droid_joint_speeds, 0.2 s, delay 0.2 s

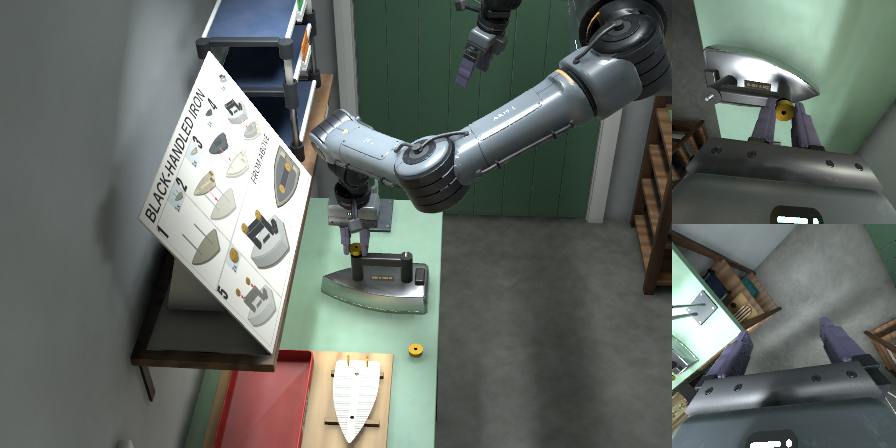R joints 0 100 -48 142 -31 -37 -33, 245 -370 1021, 27 0 -96, -47 -87 -13, 94. L joints 65 24 -91 79 -74 -20 48, 482 130 933, 0 0 -100, 100 -6 0, 25. Torso joints 672. Base. Camera 325 1468 2178, 11 -74 -66, -99 -9 -6

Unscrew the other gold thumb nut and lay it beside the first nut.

[0.00, 0.01, 0.00, 0.01, -0.01, 0.01, 0.01, 0.00, -0.02, 0.00, 0.07, 0.00, -0.06, -0.03, 1.14, 1.00, -0.003, 0.000, 0.000, 0.00]
